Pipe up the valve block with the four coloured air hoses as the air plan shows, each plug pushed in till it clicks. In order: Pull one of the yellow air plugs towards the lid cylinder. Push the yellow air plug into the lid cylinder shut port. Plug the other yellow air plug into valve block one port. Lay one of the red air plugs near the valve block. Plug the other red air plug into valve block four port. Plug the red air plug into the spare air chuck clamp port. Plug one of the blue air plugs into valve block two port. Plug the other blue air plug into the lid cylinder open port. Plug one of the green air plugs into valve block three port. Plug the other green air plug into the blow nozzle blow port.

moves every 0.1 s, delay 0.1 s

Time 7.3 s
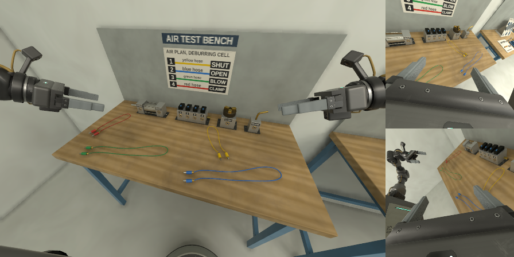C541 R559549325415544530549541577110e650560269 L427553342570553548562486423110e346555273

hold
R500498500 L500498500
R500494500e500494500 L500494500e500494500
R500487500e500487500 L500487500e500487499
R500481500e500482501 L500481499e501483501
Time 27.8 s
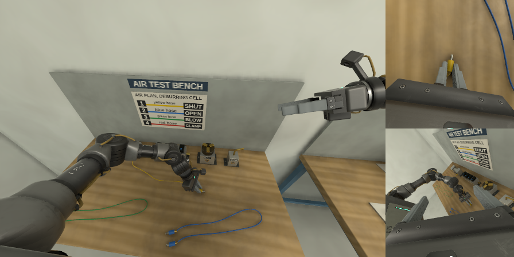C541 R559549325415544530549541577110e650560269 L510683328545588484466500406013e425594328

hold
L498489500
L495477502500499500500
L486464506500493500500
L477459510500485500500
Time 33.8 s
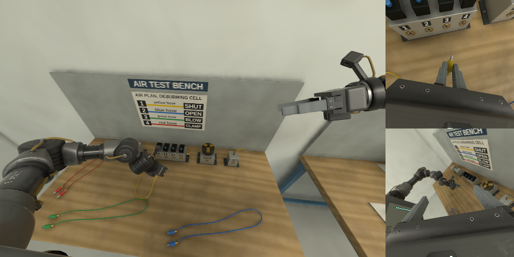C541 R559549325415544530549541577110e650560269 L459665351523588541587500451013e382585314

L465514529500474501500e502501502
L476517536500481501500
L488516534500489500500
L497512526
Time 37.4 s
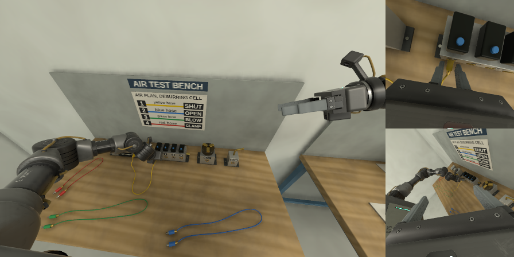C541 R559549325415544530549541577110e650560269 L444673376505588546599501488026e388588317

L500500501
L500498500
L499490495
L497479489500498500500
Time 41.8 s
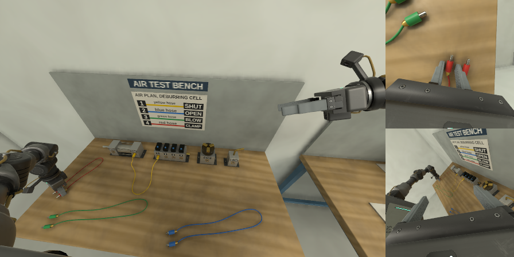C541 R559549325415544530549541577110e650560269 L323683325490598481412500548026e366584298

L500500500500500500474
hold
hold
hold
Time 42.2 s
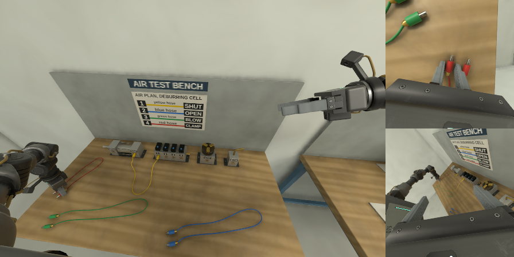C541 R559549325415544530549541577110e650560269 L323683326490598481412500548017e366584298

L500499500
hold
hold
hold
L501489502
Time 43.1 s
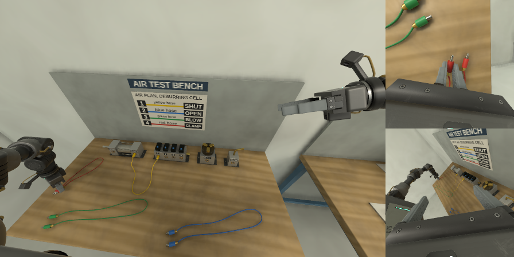C541 R559549325415544530549541577110e650560269 L327674327489598482415500552013e360577294

L553480496500528500500
L561490495500532500500
L564494495500534499500
L565495495499535499500
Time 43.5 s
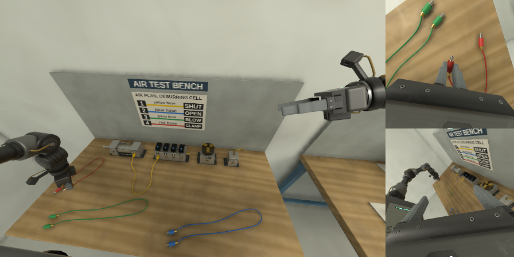C541 R559549325415544530549541577110e650560269 L348666326482598488440499580013e352567284

L565496495499534499500
L565497497499534500500
L566497499499534500500e513500525
L567498503500534499500e521494536
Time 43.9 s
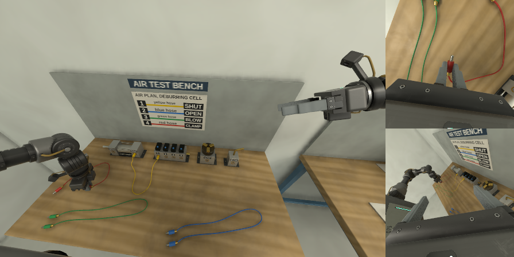C541 R559549325415544530549541577110e650560269 L373664324479598497484499599013e353568285

L568498506500535499500e529489545
L567499508499535500500e534492548
L566499510499534500500e541499547
L568501514500534500500e547498548
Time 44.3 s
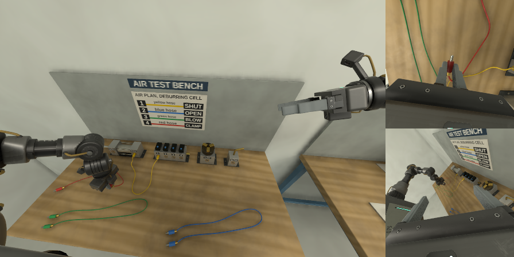C541 R559549325415544530549541577110e650560269 L400663326480598507532500595013e363565302

L568502516500534500500e551498546
L567502519500533500500e552501540
L568503521500533499500e550504533
L568504523500533499500
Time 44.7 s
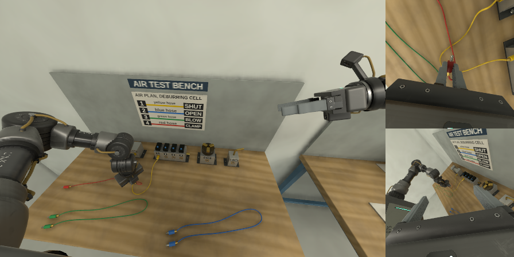C541 R559549325415544530549541577110e650560269 L427664333485598515571500570014e383565320

L566505525500532500500
L566505525500532500500
L567504526500532499500
L565505526501532499500
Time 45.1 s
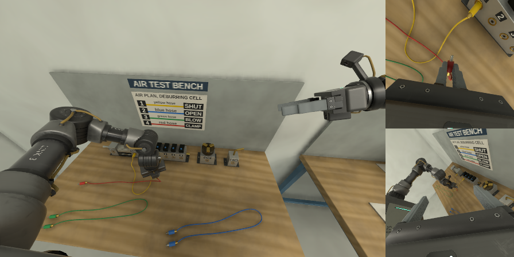C541 R559549325415544530549541577110e650560269 L454666343493598520595501532014e404567330

L563506527501530499500
L552510531501525499500
L537513537500517500500
L520515536500509500500
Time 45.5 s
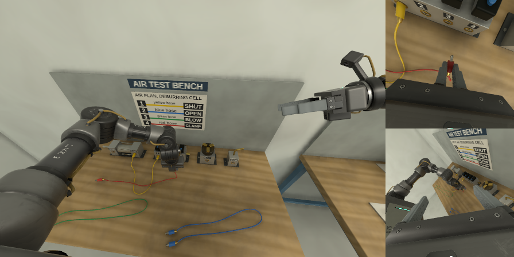C541 R559549325415544530549541577110e650560269 L477669355501598521600500494014e422570334

L508513530
L501509519501501499500
hold
hold
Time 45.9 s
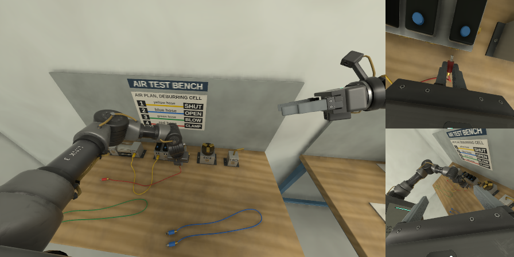C541 R559549325415544530549541577110e650560269 L481674365502598521599500488014e430573334

hold
hold
L499500491
L498501482
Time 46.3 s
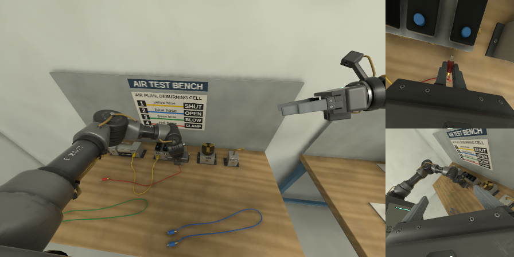C541 R559549325415544530549541577110e650560269 L481674365503598522599500489014e429573334

L497505471
L497510468
L497516475
L499518487
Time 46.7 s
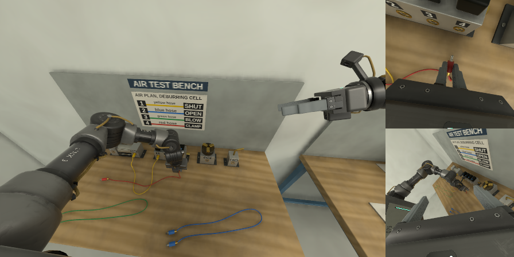C541 R559549325415544530549541577110e650560269 L480676354503598522599500489013e426575334

L500512497
hold
hold
hold
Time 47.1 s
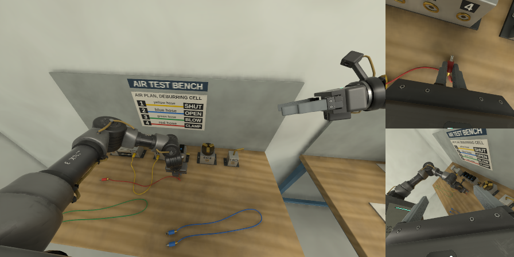C541 R559549325415544530549541577110e650560269 L479680352503598521599500489013e426579333

hold
L500502500
L500504500
L499505499
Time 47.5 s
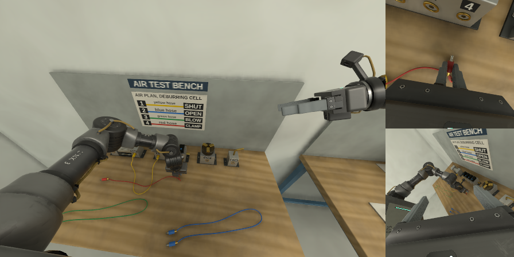C541 R559549325415544530549541577110e650560269 L480681352503598521599500489013e426579333

L499504499
L499504499
L500504500
L500503500
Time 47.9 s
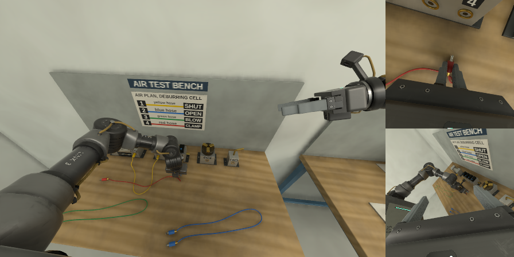C541 R559549325415544530549541577110e650560269 L479682352503598521599500489013e426580333

hold
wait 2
L499500500500500500512
hold
hold
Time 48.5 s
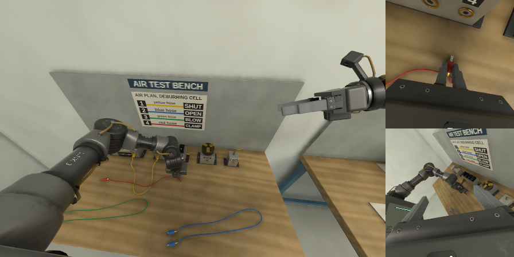C541 R559549325415544530549541577110e650560269 L479683352503598521599500489013e426581332

hold
hold
hold
hold
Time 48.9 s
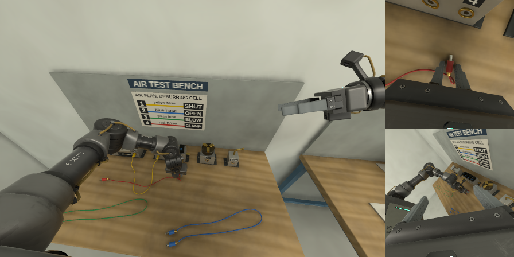C541 R559549325415544530549541577110e650560269 L479683352503598521599500489025e426581332

hold
hold
hold
L500495499
L500487497
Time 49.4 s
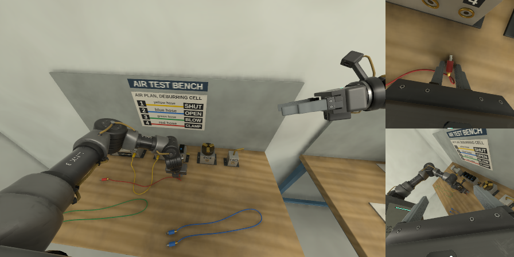C541 R559549325415544530549541577110e650560269 L479683352503598521599500489025e426581332

L500475494
L499465492e495475505
L499462492e496473505
L499470494e497478504
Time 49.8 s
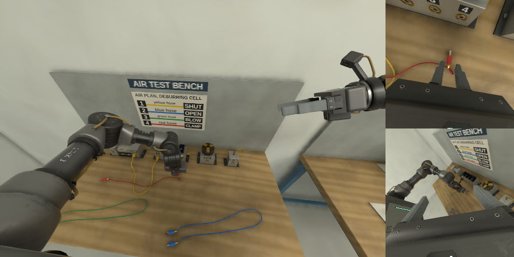C541 R559549325415544530549541577110e650560269 L479672350503598522599500489025e425575334

L499482496
L499492498
hold
L500500500
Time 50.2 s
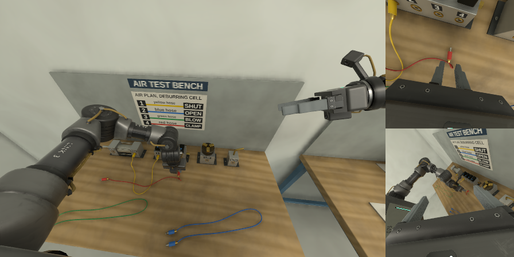C541 R559549325415544530549541577110e650560269 L479665348503598521599500489025e423568335

hold
L499500500500499500500
L491499500500495501500
L480497500501490501500
L466495500502482502500
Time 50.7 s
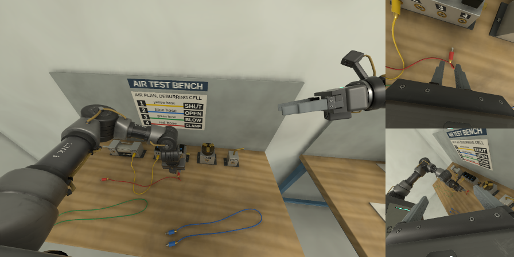C541 R559549325415544530549541577110e650560269 L477665348501598522600500493025e423568335

L453494500503476503500
L445494500503472504500e475490496
L441494500503470504500e477484496
L441495499503469504500e477485495
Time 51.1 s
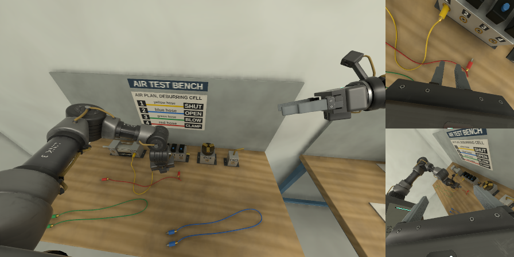C541 R559549325415544530549541577110e650560269 L458663348490597524596504526025e414567333

L440497499503469504500e473490493
L440498499503470504500e476491492
L440499498503470504500e478490492
L441500498504469504500e479491492
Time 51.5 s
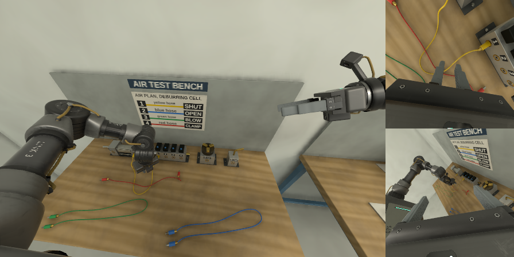C541 R559549325415544530549541577110e650560269 L434662348476595521577506564025e404562331

L441501498504469504500e475498489
L442502498503470504500e473502487
L441503498503469504500e475502487
L441506497503469504500
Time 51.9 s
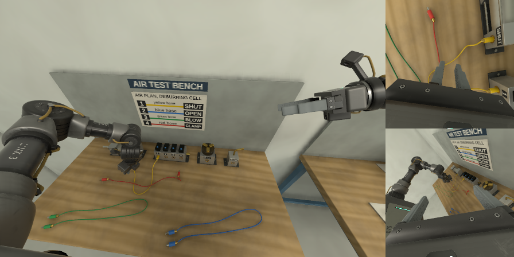C541 R559549325415544530549541577110e650560269 L411663348464592512543505590025e393560326

L442506497503470504500
L446507496503471504500
L451507497503474504500
L462506498503480503500
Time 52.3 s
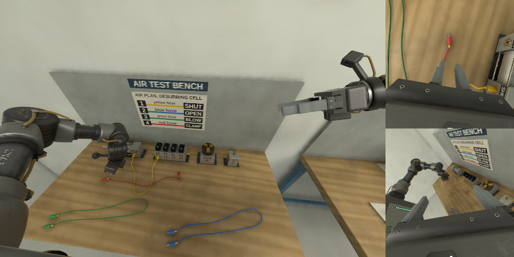C541 R559549325415544530549541577110e650560269 L388665346457590499502502600025e384562321

L474504499502486502500
L488502499501493501500
L496500500
hold
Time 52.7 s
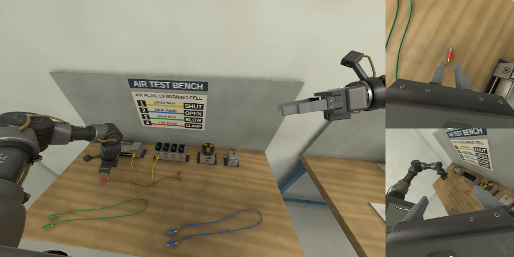C541 R559549325415544530549541577110e650560269 L379667346455589493485500599025e381564318

hold
hold
L495509499
L490520498
